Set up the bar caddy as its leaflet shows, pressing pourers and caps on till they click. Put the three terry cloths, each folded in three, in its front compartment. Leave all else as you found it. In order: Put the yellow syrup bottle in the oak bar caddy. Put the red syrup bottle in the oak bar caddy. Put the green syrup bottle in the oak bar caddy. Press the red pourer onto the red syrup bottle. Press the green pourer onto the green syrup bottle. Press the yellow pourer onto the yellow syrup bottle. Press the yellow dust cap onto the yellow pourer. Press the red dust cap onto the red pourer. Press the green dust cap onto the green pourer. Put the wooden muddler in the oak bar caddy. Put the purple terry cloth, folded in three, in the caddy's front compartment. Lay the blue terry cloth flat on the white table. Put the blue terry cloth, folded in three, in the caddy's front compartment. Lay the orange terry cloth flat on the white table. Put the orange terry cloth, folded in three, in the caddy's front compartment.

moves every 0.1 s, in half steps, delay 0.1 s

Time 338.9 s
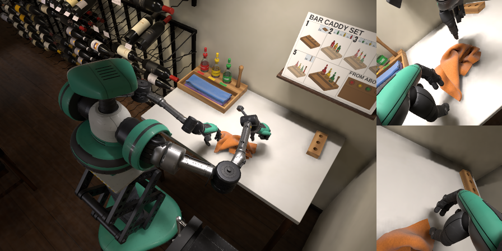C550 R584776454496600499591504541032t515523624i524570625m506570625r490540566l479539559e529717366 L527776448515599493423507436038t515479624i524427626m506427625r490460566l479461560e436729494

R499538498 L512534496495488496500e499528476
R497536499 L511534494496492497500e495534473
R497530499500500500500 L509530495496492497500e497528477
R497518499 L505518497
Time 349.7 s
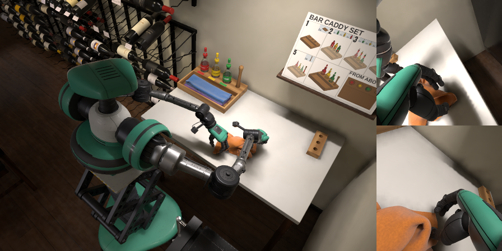C550 R582785452501600501568498573031t515524625i524570625m507570625r490540566l479539559e527717361 L532782443500600499419501559035t515478624i524428625m506428625r490460566l479461560e437728494

R499504498 L499508498503526501500
R499506498500498500500 L499510498500524500500
R499506498 L499512498500522500500
R500508500 L499514498500520500500
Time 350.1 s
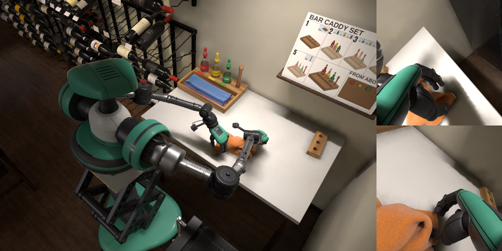C550 R582787451501600501567498575031t515524625i524570625m507570625r490540566l479539559e527717360 L532784443500600500431500573035t515478624i524428625m506428625r490460566l479461560e438729490

R500506500 L500510500500514500500
hold
L498500501500502500500
hold
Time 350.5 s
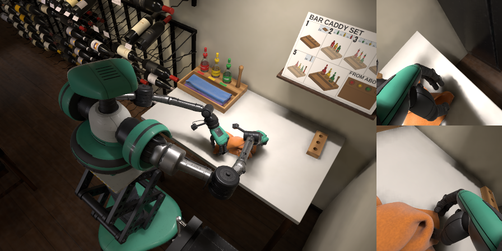C550 R582788451501600501567498575031t515524625i524570625m507570625r490540566l479539559e527717361 L532785442500600500438500578035t515478624i524428625m506428625r490460566l479461560e439729487

L500500500
hold
hold
R497500499 L501502502
R495500498 L502504504
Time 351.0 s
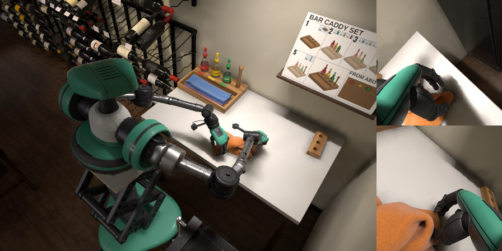C550 R582788451501600501567498575031t515524625i524570625m507570625r490540566l479539559e527717361 L532786442500600500438500578035t515478624i524428625m506428625r490460566l479461560e439729487

R495500498 L502506504
R496502497 L501508502
L502510499
R500504500 L500510500
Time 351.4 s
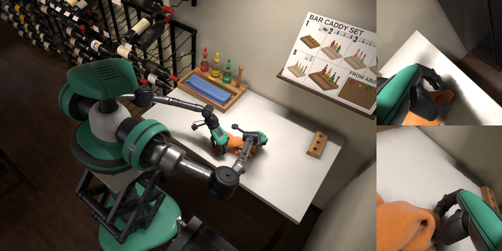C550 R581788451501600501567498575031t515524625i524570625m507570625r490540566l479539559e527717360 L532787443500600500438500578035t515478624i524428625m506428625r490460566l479461560e439730486

R500504500 L500508500
L500508500
hold
hold
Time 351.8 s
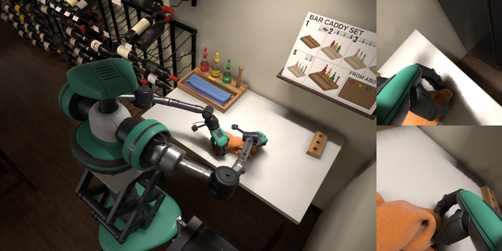C550 R581789451501600501567498575031t515524625i524570625m507570625r490540566l479539559e527717360 L532789443500600500438500578035t515478624i524428625m506428625r490460566l479461560e440731485

hold
R500502500 L498500501
R498504501 L498504501
R498506501t501500499 L500506500
L500506500
